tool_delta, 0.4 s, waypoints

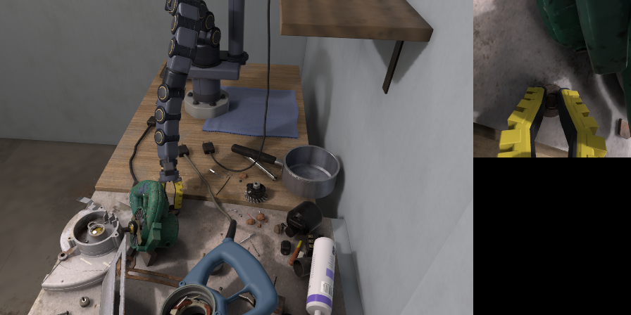R -160 693 647, 6 82 -57, -100 0 -10, 8. Camera 710, 1 64 77, 100 -2 0

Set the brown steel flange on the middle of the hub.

R540466488515496484495
